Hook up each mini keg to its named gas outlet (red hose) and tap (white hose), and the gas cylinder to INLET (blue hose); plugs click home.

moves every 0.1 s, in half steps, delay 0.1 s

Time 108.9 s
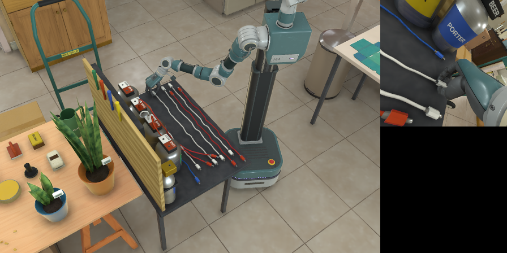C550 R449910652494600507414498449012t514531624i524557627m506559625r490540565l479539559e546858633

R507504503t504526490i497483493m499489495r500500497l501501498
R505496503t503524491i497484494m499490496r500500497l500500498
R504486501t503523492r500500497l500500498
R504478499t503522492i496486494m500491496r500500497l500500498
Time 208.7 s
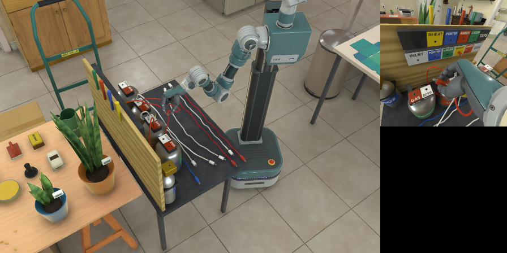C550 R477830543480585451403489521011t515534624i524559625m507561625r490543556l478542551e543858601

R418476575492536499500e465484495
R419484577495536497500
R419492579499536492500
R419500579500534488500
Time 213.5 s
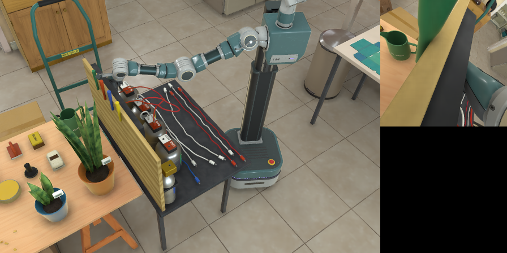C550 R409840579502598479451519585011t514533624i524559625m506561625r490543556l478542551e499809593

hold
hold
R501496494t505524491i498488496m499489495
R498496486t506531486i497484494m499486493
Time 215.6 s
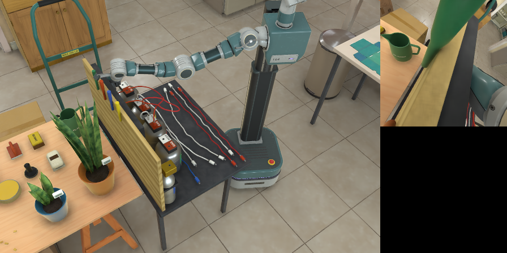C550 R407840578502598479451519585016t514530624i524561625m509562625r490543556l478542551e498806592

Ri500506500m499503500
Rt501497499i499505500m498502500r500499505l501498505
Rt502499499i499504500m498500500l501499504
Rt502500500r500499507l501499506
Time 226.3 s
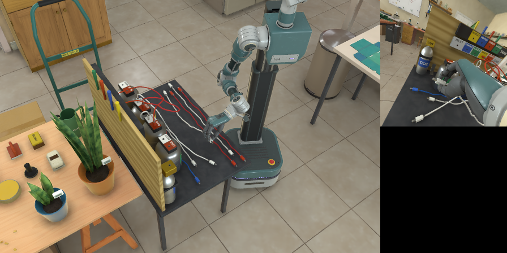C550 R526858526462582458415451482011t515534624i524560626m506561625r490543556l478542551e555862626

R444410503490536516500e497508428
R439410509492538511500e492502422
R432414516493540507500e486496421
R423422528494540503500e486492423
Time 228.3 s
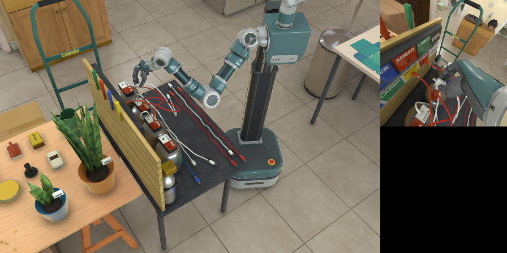C550 R437820579480593469435511575011t515534624i524560625m506561625r490543556l478542551e521827569

R400496550482520487500
R438496530489514494500
R477496512
hold
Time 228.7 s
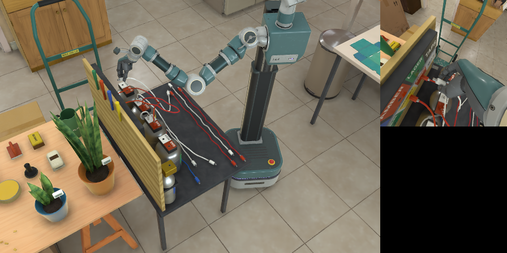C550 R420820587486590459445527579011t514534624i524560625m506561625r490543556l478542551e510816573

Rt501514495i499492497m500493497
hold
hold
hold
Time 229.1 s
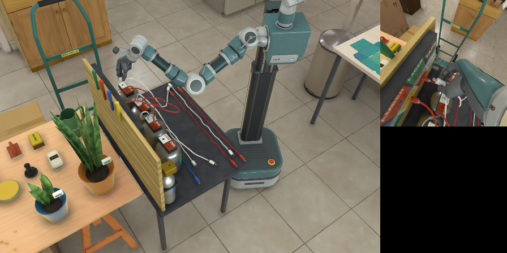C550 R420820587485590460445526579012t514533624i524559625m506561625r490543556l478542551e510816573

hold
hold
R489496492508502489500
R473494484516504475500
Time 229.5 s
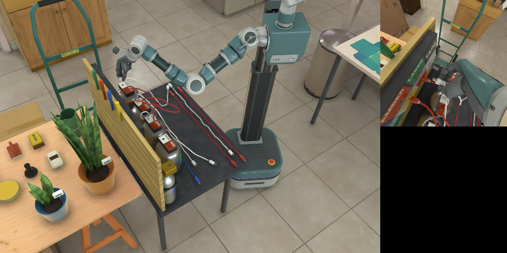C550 R420820587485591460445526580012t514533624i524559625m506561625r490543556l478542551e509814574

R467494483518506471500t501516495
R471496484516504475500t502518494i498491497m500492497
R476498486511504482500t502520493i498490496m500491496
R478498487506502489500t502521493
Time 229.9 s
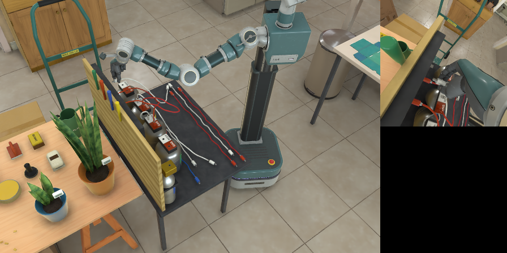C550 R414819582502596473452525584012t514534624i524559625m507561625r490543556l478542551e501800580

hold
R498498500m499490496
Rt502517494i498491497m499492496
Rt502514495i499493498m499493497
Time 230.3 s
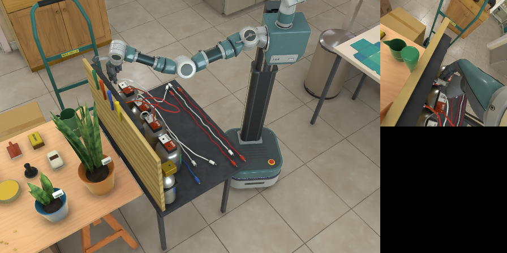C550 R411819581505597474454525585011t514534624i524559625m507561625r490543556l478542551e499796581

hold
hold
R507498505
hold
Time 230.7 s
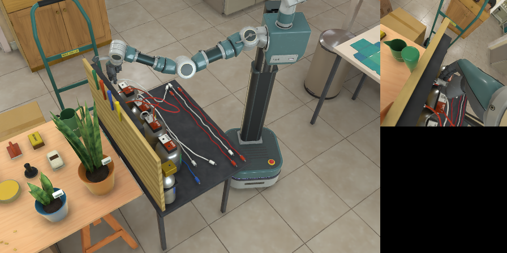C550 R411819581505596474454525585012t515533624i524560625m506561625r490543556l478542551e499797581

hold
hold
R500500498
R495500493
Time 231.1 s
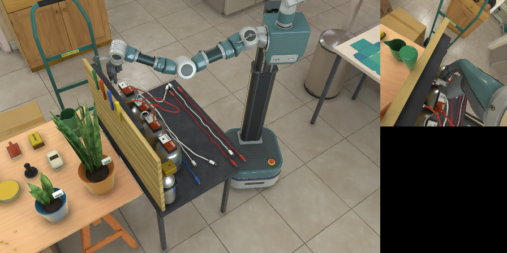C550 R411819581505596474454525585012t515533624i524560625m506561625r490543556l478542551e499797581

R493500493
R493498497
hold
Rt503516495i498493497
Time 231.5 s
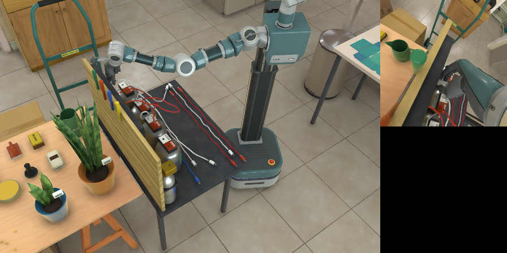C550 R409819579505597474454525585012t513533624i524559625m506561625r490543556l478542551e498794582

Rt504518494i498492497m500491496
R502498502t504520493i498491497
Rt505521493m499490496
hold
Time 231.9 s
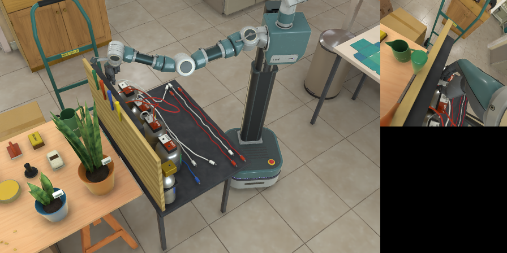C550 R409819579505596474454525585011t513533624i523559625m507561625r490543556l478542551e498793582

hold
R499496494t506525491i498489496m499488495
R496494486t507533485i498485493m499484492
R498494486t506530487i498485494m500486493
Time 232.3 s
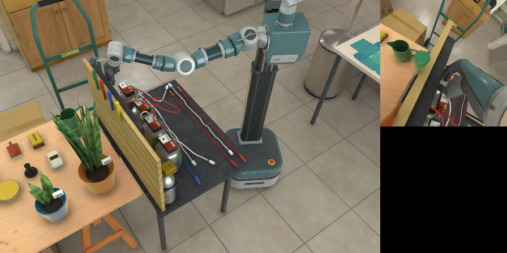C550 R409819578505597475454525585011t513534624i523559625m505561625r490543556l478542551e497791583

R500496488t507531486i497483493m500484492
R501500492t507532485i496482493
R501500496
R503500506
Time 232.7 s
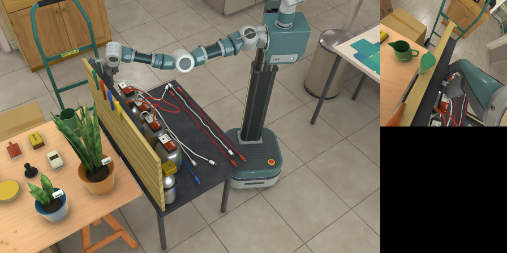C550 R408819577505597474454525585010t513535624i522560625m506561625r490543556l478542551e497789583

R502500512
R504498512500500500500
hold
hold
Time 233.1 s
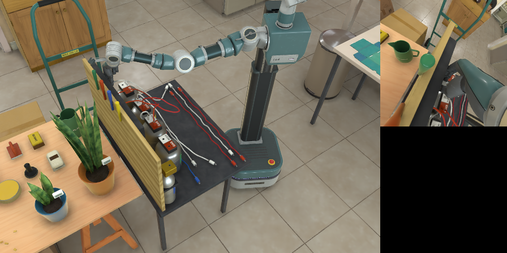C550 R408819578505596474454525585011t513534624i522559625m506561625r490543556l478542551e497789583

R505498505
Rt504518494i499491497m500492496
Rt500501500i500500501m500499500
R505498505t500499500i500501500m500501500
Rt500499500i500502500m500502500
Rt500500499i500503499m500503499
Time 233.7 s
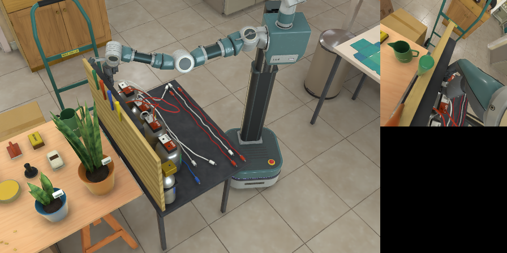C550 R407819578505596474454525585015t513531625i523560626m506562625r490543556l478542551e497789584

Rt501499499i500503500m500503500
Rt501498499i500504500
Rm500500501
R507498503m500499500
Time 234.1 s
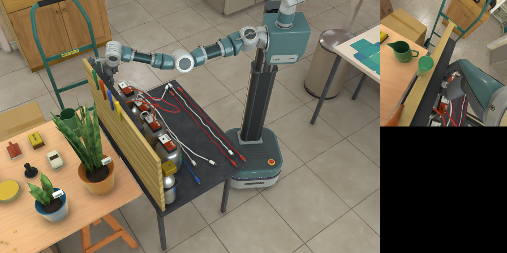C550 R407819578505597474454525585021t513528624i523565625m506565625r490543556l478542551e497789584

R506498501
R506496501m500501500r500498504l500499503
R506496501t501500501r500499503
R511488508i501500500r500498507l501498506
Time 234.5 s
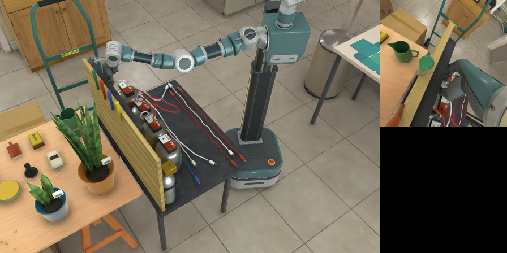C550 R407818578505597474454525585022t514528624i523565625m506565625r490542558l478541553e497789584

R521476519r500500504l501499503
R539468532t501500500r500500504l500500503
R562472545r500500502l500500502
R577480553r500500502e526564474
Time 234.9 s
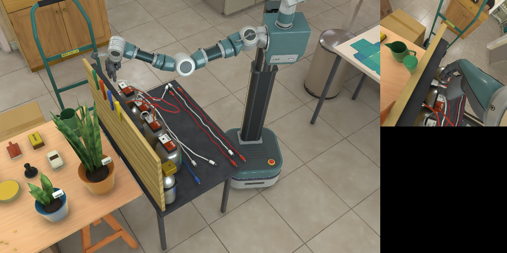C550 R414813584505596474454525585022t515528625i524565625m506565625r490541563l478540557e499797581

R586484560e534552460
R572490548r500499501l501500501e530530461
R538496527r500499501e515510479
hold
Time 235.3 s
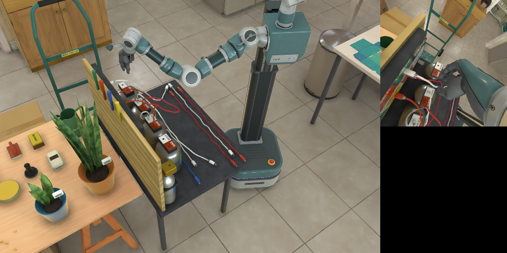C550 R427811592504596474454525585022t515528624i524565625m506565625r490541565l478540559e505805575

Rr500500501l500499501
R502498502
Rr500500501
hold
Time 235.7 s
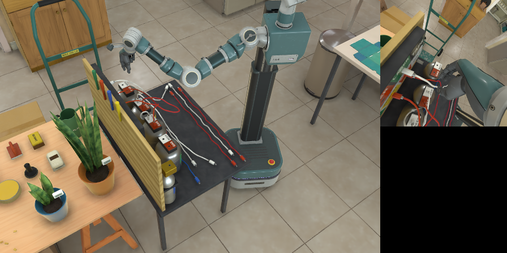C550 R427811593505596474454525585022t515528624i524565625m506565625r490541566l478539560e505805574

hold
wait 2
R509496533509496507500e507504491
R514494563518494513500e515512481
R516496566525498518500e521522479
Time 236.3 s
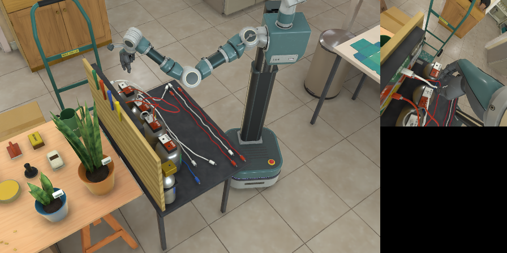C550 R428811595504597476453523585022t515528624i524565625m506565625r490540566l478539560e506805573

R511500557530502522500e524540488
R508504549532504523500
R507508547532504525500
R507516547531504528500
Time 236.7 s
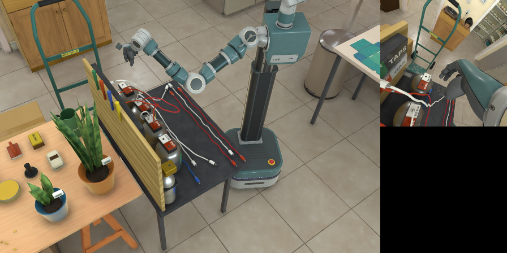C550 R429812609487599499452495588022t515528624i524565625m506565625r490540566l478539560e513816570

R509524547531502528500
R509530545531500528500
R509536547529498528500
R512544551527496530500
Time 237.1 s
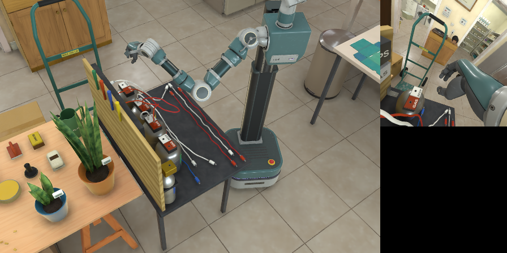C550 R430817620468592520456467584022t515528624i524565625m506565625r490540566l478539560e522833574

R512550555525494531500
R515560556525488529500
R519570560523484529500e584584572
R524582563520480527500e592580585
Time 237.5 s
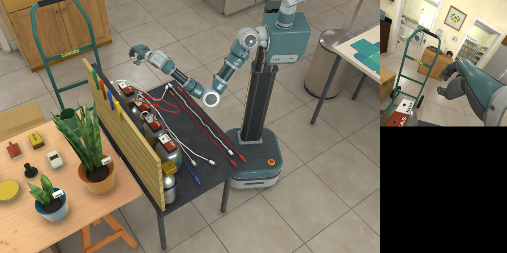C550 R431828632448579533461443572022t515528624i524565625m506565625r490540566l478539560e538850585

R526588565517474522500e595570593
R530594566515470516500e595556603
R535594568512468510500e595542617
R539594567506466501500e592526638
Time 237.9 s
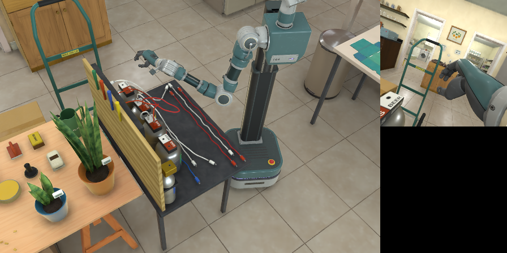C550 R436846645431566530458429557022t515528624i524565625m506565625r490540566l478539560e559863607

R542590564503464491500
R543584558502466484500e578486668
R544580550501468478500e568464668
R545574542500472472500
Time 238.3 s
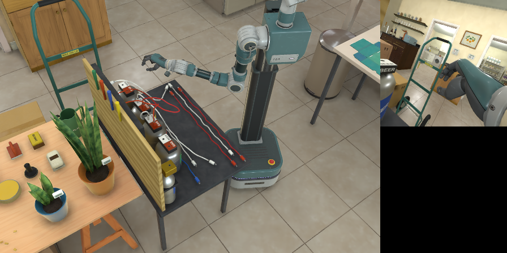C550 R444864658430570515441432542022t515528624i524565625m506565625r490540566l478539560e576861640

R546568534499476466500
R546560523501480464500
R543554518502484461500
R542550510502488461500e494428596
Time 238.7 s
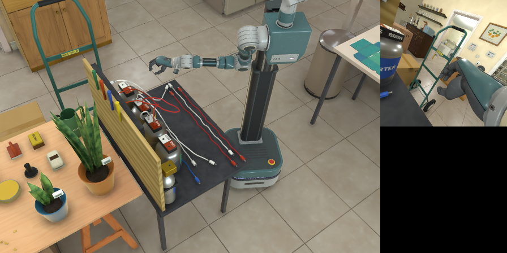C550 R454878664447585505420448531022t515528624i524565625m506565625r490540566l478539560e582848664

R539546504502490459500e480418596
R541544502504492459500e467414588
R540542498504494459500e453414576
R537542492506496459500e441416562
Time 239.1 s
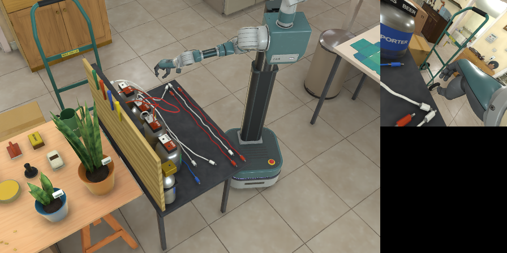C550 R461887665469595504408469525022t515528624i524565625m506565625r490540566l478539560e578836678

R533544491506498461500e437438538
R525554490507498469500e456490503
R517562491505498477500e473524482
R509544493502498488500e483522484
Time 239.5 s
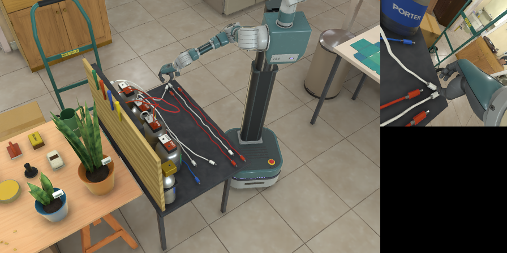C550 R469900664497600508403496522022t515528624i524565625m506565625r490540566l478539560e567827685

Re489508494
hold
R502498498500500500500
R503498504t500503500i500497500m500498500
